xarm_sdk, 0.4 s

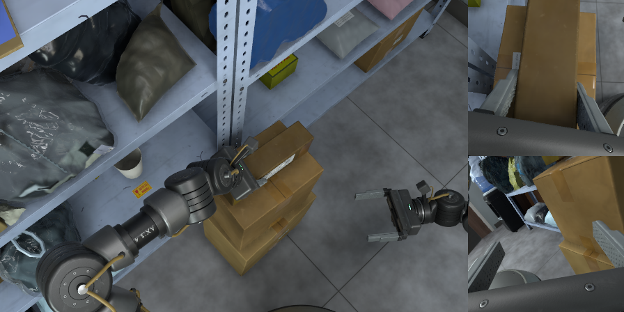R 476 -80 539, -16 98 -7, 96 14 -26, 110. L 536 218 657, 43 -45 -79, -81 -58 -10, 63. Camera 152 269 1646, 39 0 -92, 7 -100 3
right.set_servo_cartesian([475.8, -80.2, 539.4, -105.2, -74.6, 24.1])
right.set_gripper_position(850)
left.set_servo_cartesian([535.7, 218.0, 657.5, -172.5, -37.4, -58.7])
left.set_gripper_position(489)

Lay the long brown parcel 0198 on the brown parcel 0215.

right.set_servo_cartesian([475.6, -80.2, 539.6, -105.1, -74.6, 24.0])
left.set_servo_cartesian([536.1, 218.2, 645.5, -172.4, -37.7, -58.7])
left.set_gripper_position(439)
